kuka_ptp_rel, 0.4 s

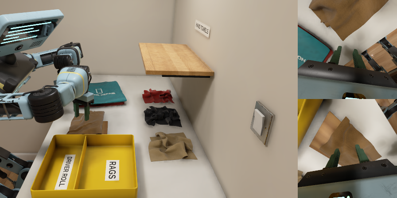R joints 136 24 -90 106 101 -91 27, 465 -60 74, -1 0 -100, -82 58 1, 49. L joints 134 36 -84 132 97 -92 40, 383 110 73, 10 -3 -99, -82 -56 -6, 36. Torso joints 274. Base. Camera 627 -1196 661, 12 91 -40, 99 -10 5

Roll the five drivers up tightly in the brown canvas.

R: PTP_REL {A1 0.76, A2 2.90, A3 -0.14, A4 4.82, A5 0.39, A6 0.64, A7 15.71}
R: GRIP(44.8)
L: PTP_REL {A1 -0.69, A2 -2.74, A3 -0.95, A4 -2.80, A5 -0.29, A6 -1.19, A7 -10.48}
L: GRIP(28.6)
SET_torso({t1 -1.0})
